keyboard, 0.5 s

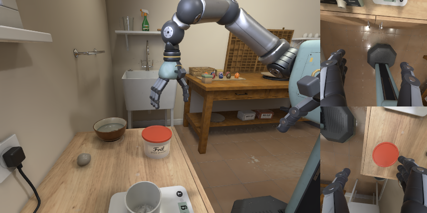R 42 187 546, 1 100 1, -92 1 -39, 115, tips 0 -67 145, 23 65 147, 0 66 147, -23 65 147. L 295 164 229, 0 100 0, -14 0 99, 126, tips 0 76 145, 23 -74 147, 0 -74 147, -23 -74 147. Camera 413, 0 36 93, 100 -1 0

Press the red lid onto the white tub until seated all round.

esc
